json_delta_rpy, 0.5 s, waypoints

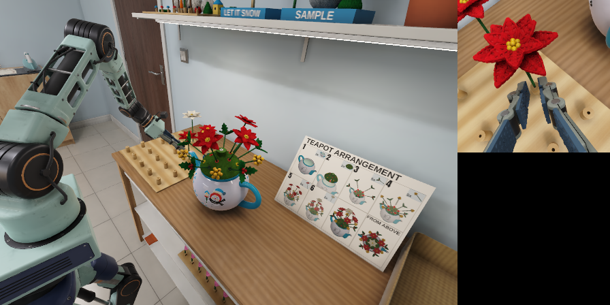R 524 328 121, 60 -31 -74, -44 -90 2, 17. Base. Camera 136 -513 666, 54 65 -53, 78 -62 4

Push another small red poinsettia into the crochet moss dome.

{"arm": {"position": {"x": 11.5, "y": -1.5, "z": -4.7}, "rotation": {"roll": 0.9, "pitch": -1.9, "yaw": 0.7}}, "base": {"forward": 0.0, "left": 0.1, "turn_left": 0.0}}
